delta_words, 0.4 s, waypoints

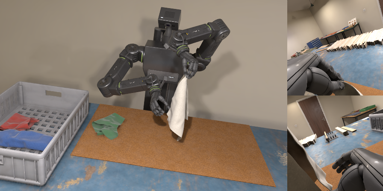R 176 655 1287, 69 47 -55, -63 0 -78, 48, tips 13 9 105, 17 69 105, 3 69 106, -10 70 102, -23 71 92. L 250 452 1252, -1 91 -42, -68 31 67, 0, tips 15 -34 105, 20 -41 105, 7 -42 107, -11 -38 102, -23 -40 92. Base. Camera 807, 4 41 91, 99 -10 0

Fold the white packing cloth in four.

R right 13 down 3 near 13 cw 2 open 1t500500500i500500500m500500500r500500500l500500500 L right 0t500476488i497512495m497509495r500500500l500499500 B500500500
